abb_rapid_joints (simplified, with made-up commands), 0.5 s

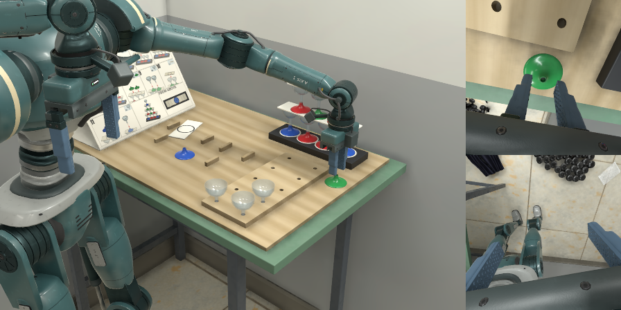R joints -11 125 36 123 -49 88 -134, 319 -268 416, 0 0 -100, 0 -100 0, 110. L joints 69 42 -83 46 -96 73 -17, 565 426 59, 1 0 -100, 36 93 0, 30. Torso joints 504. Base. Camera 804 -887 807, -33 81 -48, 93 37 -1
T_ROB_R: MoveAbsJ [-10.5,125.5,35.6,122.6,-49.3,87.7,-133.6], v10, fine, tool0;
T_ROB_R: g_MoveTo 110.0;
T_ROB_L: MoveAbsJ [68.5,42.5,-82.9,46.0,-96.2,73.4,-17.4], v10, fine, tool0;
T_ROB_L: g_MoveTo 29.7;
Set_torso [504.1];
Set_base [0.0,0.0,0.0];

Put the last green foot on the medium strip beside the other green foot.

T_ROB_R: MoveAbsJ [-10.6,125.5,35.6,122.6,-49.3,87.6,-133.6], v10, fine, tool0;
T_ROB_L: MoveAbsJ [67.0,40.8,-82.8,42.9,-96.0,71.6,-18.9], v40, fine, tool0;
T_ROB_L: g_MoveTo 6.7;
